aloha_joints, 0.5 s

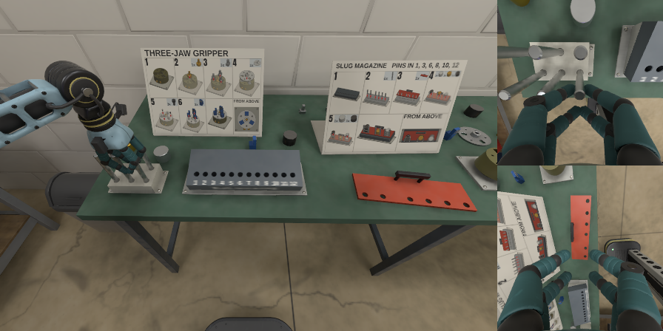R joints 139 68 -116 72 -81 110 7, 459 -502 347, 8 -1 -100, -99 10 -9, 26, tips 19 -21 131, 19 21 131, -19 21 131, -19 -21 131. L joints 89 63 -87 100 -90 92 -54, 484 307 140, 0 -1 -100, -2 -100 1, 9, tips 19 12 131, 19 -13 131, -19 -6 130, -19 6 130. Torso joints 741. Base. Head 0 50. Camera 131 -1 557, 64 0 -77, 0 -100 0
[1.554, 1.098, -1.512, 1.737, -1.570, 1.608, -0.950, 0.08, 0.019, 0.012, 0.131, 0.019, -0.013, 0.131, -0.019, -0.006, 0.130, -0.019, 0.006, 0.130, 2.425, 1.187, -2.018, 1.254, -1.409, 1.914, 0.129, 0.23, 0.019, -0.021, 0.131, 0.019, 0.021, 0.131, -0.019, 0.021, 0.131, -0.019, -0.021, 0.131, 0.741, 0.000, 0.000, 0.000, 0.000, 0.872]

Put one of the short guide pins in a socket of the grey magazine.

[1.614, 1.088, -1.470, 1.725, -1.528, 1.698, -0.948, 0.00, 0.019, -0.008, 0.121, 0.019, 0.017, 0.114, -0.019, 0.021, 0.113, -0.019, -0.020, 0.113, 2.427, 1.189, -2.018, 1.256, -1.410, 1.915, 0.129, 0.24, 0.019, -0.022, 0.131, 0.019, 0.021, 0.131, -0.019, 0.021, 0.131, -0.019, -0.021, 0.131, 0.741, 0.000, 0.000, 0.000, -0.001, 0.871]
